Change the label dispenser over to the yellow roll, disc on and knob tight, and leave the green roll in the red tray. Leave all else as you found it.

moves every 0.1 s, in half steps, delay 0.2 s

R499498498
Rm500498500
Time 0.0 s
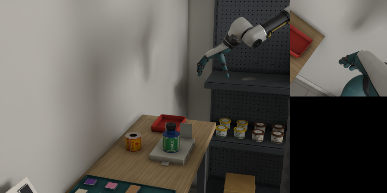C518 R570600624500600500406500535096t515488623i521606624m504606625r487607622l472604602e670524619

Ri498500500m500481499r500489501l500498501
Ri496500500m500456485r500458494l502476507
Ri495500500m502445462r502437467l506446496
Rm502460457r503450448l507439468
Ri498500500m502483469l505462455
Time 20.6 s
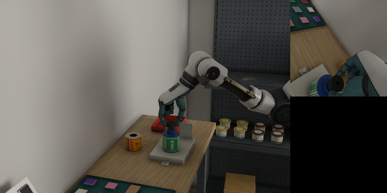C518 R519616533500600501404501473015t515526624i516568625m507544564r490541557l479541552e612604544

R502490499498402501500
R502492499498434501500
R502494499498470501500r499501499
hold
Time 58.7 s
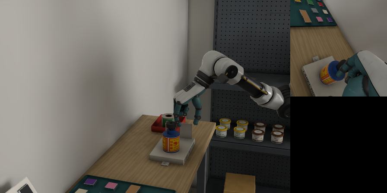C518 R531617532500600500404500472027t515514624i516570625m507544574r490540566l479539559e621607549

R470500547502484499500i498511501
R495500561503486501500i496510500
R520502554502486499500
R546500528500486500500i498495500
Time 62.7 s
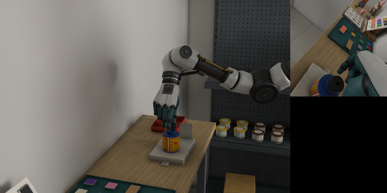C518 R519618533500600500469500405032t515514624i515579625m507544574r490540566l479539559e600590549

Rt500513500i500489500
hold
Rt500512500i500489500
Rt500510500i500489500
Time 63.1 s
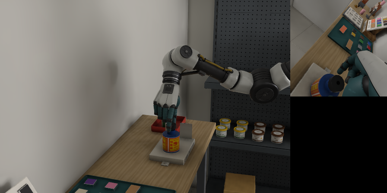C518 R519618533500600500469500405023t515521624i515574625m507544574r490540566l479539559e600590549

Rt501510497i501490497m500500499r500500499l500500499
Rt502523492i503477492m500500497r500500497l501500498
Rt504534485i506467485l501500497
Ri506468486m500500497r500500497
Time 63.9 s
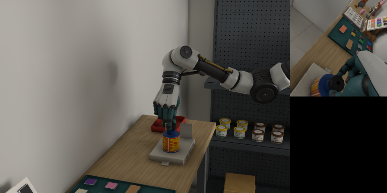C518 R519618533500600500465500406014t515527624i515568625m507544570r490540561l479539555e602592550

R502496499501564502500
R501496497500566500500m500500497r500501498l500501498
R501496497500566500500
R501496497500566500500t508535486m500500497r499501498
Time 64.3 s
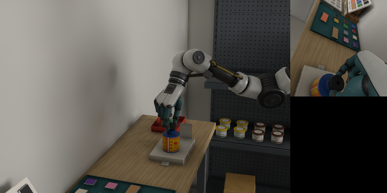C518 R519618533500600500430500428014t512527624i518568625m507544566r491540558l479539553e610598552

R500496500502566499500
R500496500502566499500t511535486m500501498r499501499l500501499
R500496500502566499500
R502496499502566499500t513536485r500502499
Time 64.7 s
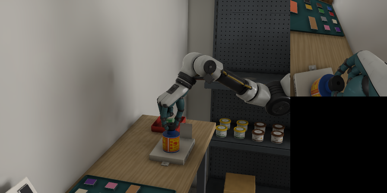C518 R519618533500600499405500469014t509527624i519567625m507545563r490541557l478541552e613604545

R502496499502566499500
R503496501502566499500
R503494501502558499500t516536485i502467485
R503494501502544499500
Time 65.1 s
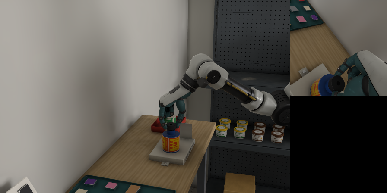C518 R519618533500600499401500511014t508527623i519567625m507545562r490543556l478541551e614608534

R503494501502532499500t519536485
R503494503502524499500
R503494503502524499500
R504496498500498500500t521537484
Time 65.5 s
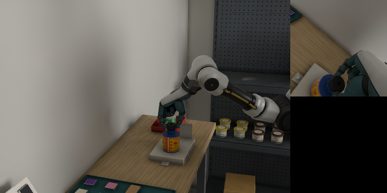C518 R519618532500600499405500532014t507527623i518567625m507545562r490543556l478541551e613608527

hold
hold
hold
Rt520537483i503468486
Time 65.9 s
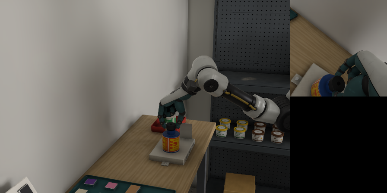C518 R519618533500600499405500532014t509527624i518567625m507545562r490543556l478541551e613608528

R504496498500500500500t514529490i501473489
R504496498502488499500t506510498i500491498
R505496502503474501500t500499500i502501500
R503496503503466501500t500497500i502503500
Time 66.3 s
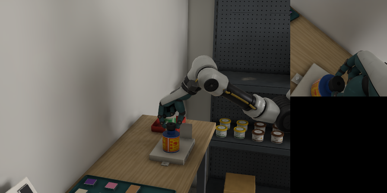C518 R519618532500600499405500530015t509526624i515567625m507545562r490543556l478541551e613608528

R503494503500464500500t500496500i501504500
R503482501500476500500t502482499i501517500m500499505r500498504l500500503
R502466499498488501500t504473500i500529501m500498507r500499504l500499503
R502448499488498503500t504477500i499522500m500499508r500498507l501498506
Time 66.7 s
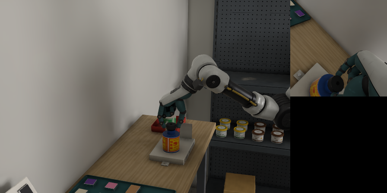C518 R519618533500600500400500509021t509522624i517572625m507545562r490543556l478541551e614607535

R504438505478500505500t503488500m499500506r500500504l500499503
R507430517469500509500i499501499m499500505r500500503l500500503
R512430530465500510500r500500502l500500502
R516434543462500512500t501500500i499500500r500500502
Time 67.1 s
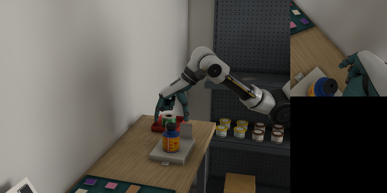C518 R519609533497600491400498507058t514497624i516597626m506544572r490541563l478540556e612604544

R518444553461500510500
R519454557464500508500r500499501l501500501
R519464555468500507500r500499501
R517472547473500507500
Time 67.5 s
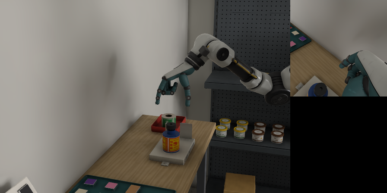C518 R522597543490593465401492508058t515497624i515597625m506543574r490541565l478540558e622590574

R513478536479500507500r500500501l500499501
R507484521486500504500
R501490508
hold
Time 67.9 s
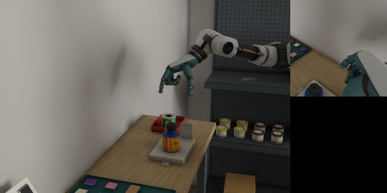C518 R525592550486587452401490509058t515497624i515597625m506543574r490540566l479539560e632568593

hold
hold
hold
hold
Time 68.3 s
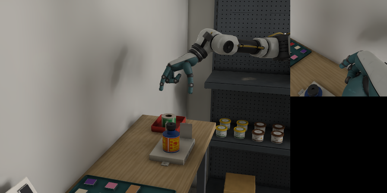C518 R524592550487586452401490509058t515497624i515597625m506543574r490540566l479539560e633566594

hold
R500498496
hold
hold
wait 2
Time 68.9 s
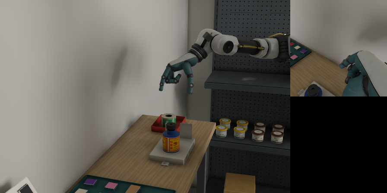C518 R524592550486586452401490509058t515497624i515597625m506543574r490540566l479539560e632567594

hold
hold
hold
hold
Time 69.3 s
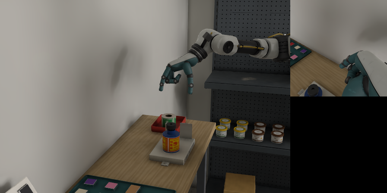C518 R524592550486586452401490509058t515497624i515597625m506543574r490540566l479539560e632567594

hold
hold
hold
hold
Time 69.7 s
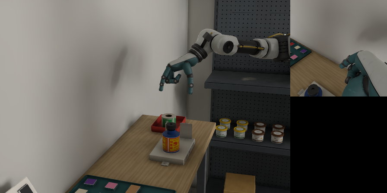C518 R524592550486586452401490509058t515497624i515597625m506543574r490540566l479539560e632567594

done
